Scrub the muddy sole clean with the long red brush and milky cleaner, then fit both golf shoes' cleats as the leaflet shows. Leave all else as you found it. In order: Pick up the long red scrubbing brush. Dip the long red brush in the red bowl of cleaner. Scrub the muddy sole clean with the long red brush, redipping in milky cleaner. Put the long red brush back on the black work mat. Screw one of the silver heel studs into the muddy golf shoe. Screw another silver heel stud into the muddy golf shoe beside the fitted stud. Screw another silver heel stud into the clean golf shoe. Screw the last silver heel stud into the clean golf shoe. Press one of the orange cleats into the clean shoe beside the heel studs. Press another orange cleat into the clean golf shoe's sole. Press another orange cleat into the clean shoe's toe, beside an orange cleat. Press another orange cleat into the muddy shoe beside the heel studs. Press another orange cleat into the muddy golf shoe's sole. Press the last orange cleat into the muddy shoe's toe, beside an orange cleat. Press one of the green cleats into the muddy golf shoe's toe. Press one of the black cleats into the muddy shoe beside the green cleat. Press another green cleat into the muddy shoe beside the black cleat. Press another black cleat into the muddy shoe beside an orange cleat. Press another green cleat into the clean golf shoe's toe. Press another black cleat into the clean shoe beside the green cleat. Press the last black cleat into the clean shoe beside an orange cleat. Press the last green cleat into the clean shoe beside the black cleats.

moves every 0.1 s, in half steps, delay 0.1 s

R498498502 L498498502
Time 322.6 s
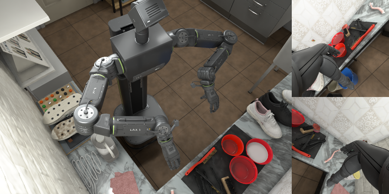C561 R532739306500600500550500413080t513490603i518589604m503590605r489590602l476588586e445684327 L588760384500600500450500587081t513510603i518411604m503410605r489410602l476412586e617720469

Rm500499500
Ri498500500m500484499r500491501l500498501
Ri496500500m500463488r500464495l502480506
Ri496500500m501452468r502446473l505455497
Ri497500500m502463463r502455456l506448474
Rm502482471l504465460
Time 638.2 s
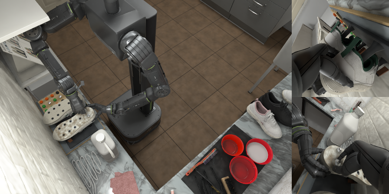C561 R411772379504600506544503410013t513520605i513555606m505538558r491535552l481535547e360689448 L415787378425493434566500425066t513507604i517431606m503427606r490425602l477429592e523746404

Rt487504500i512496500
Rt490507500i510494500
Rt497509500i504492499
Rt505512499i497489498
Rt510513498i493486496
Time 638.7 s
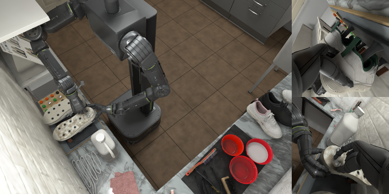C561 R411772379504600506544503410001t502529605i525547605m505538558r491535552l481535547e360689448 L415787378425493434566500425066t513507604i517431606m503427606r490425602l477429592e523746404

Rt511508499i494490497
hold
Rt511507499i495491496
Rt511508497i495490495 Lt499467502r500505500l500504501
Rt511509497i495490495
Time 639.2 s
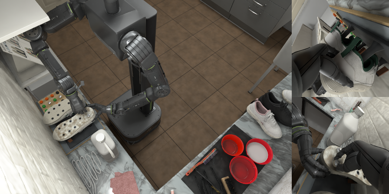C561 R411772378504600506544503410003t505527605i521548606m505538558r491535552l481535547e360689448 L415787378425493434566500425066t513507604i517431606m503427606r490425602l477429592e523746404

Rt511511496i495489495
hold
Rt510513496i497488495
hold
Rt504500500i497501500
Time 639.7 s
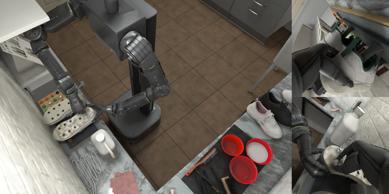C561 R411772379504600506544503410007t512525605i515550606m505538558r491535552l481535547e360689448 L415787378425493434566500425066t513507604i517431606m503427606r490425602l477429592e523746404

Rt503497500i498504500
Rt502495500i498505500
Rt499497500i501504500
Rt493499500i507501500
Rt488503500i511497500
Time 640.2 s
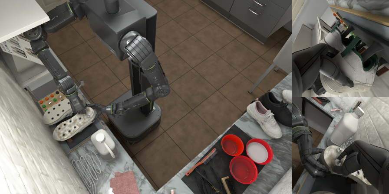C561 R411772379504600506544503410013t512520605i515555606m505538558r491535552l481535547e360689448 L415787378425493434566500425066t513507604i517431606m503427606r490425602l477429592e523746404

Rt488506500i512495500
Rt493507499i506493499
Rt502510499i499491498
Rt509513498i494487496
Rt510513498i493487496
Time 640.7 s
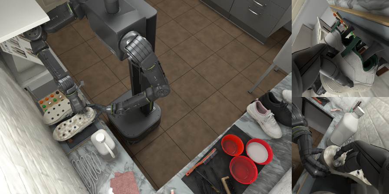C561 R411772379504600506544503410000t503529605i524546605m505538558r491535552l481535547e360689448 L415787378425493434566500425066t513507604i517431606m503427606r490425602l477429592e523746404

Rt510507499i494490497
Rt510507499
Rt511507498
Rt511509497i496490495
Ri495489495
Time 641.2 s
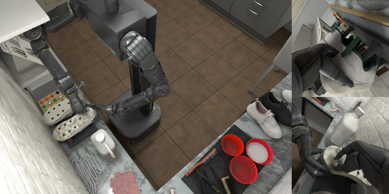C561 R411772378504600506544503410003t505527605i521548606m505538558r491535552l481535547e360689448 L415787378425493434566500425066t513507604i517431606m503427606r490425602l477429592e523746404

Rt511511496
Ri496488495
Rt509514496
Rt508515496 Lt497467501m501514497l501503500
Rt503498500i498503500
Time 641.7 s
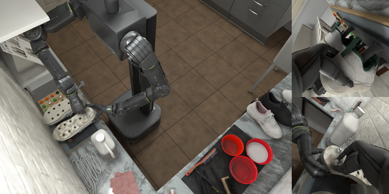C561 R411772378504600506544503410007t512524605i514550606m505538558r491535552l481535547e360689448 L415787378425493434566500425066t513507604i517431606m503427606r490425602l477429592e523746404

Rt503495500i498505500
Rt501496500i499505500
Rt495498500i504503500 Ll500504501
Rt489502500i510499500
Rt486505500i512496500
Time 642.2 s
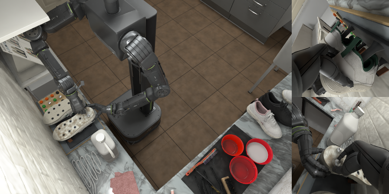C561 R411772379504600506544503410013t509521605i517555606m505538558r491535552l481535547e360689448 L415787378425493434566500425065t513507604i517431606m504427605r490425602l477429592e523746404

Rt491507500i509494500
Rt499509499i502492499
Rt507512498i496488497
Rt510513498i493486496
Rt511507499i494490496
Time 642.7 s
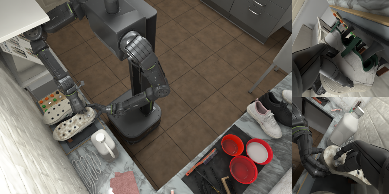C561 R411772379504600506544503410000t503530605i524546606m505538558r491535552l481535547e360689448 L415787378425493434566500425065t513507604i517431606m504427605r490425602l477429592e523746404

Rt511507499
Rt511508498
Rt511509497i495490495
Rt511510496
Rt511511496i495489495
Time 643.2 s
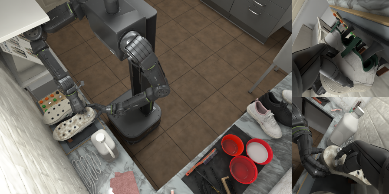C561 R411772378504600506544503410005t507526605i519549606m505538558r491535552l481535547e360689448 L415787378425493434566500425065t513507604i517431606m504427605r490425602l477429592e523746404

Rt510513496i496488495
hold
Ri499487496
Rt504499500i499501500
Rt503496500i499504500
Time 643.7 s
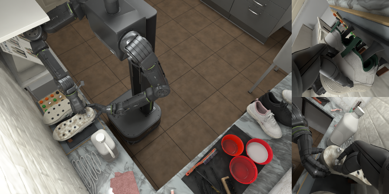C561 R411772379504600506544503410007t512524605i513551606m505538558r491535552l481535547e360689448 L415787378425493434566500425065t513507604i517431606m504427605r490425602l477429592e523746404

Rt502496500i499505500
Rt497497500i502504500
Rt491500500i507501500
Rt487504500i512497500
Rt488506500i511494500
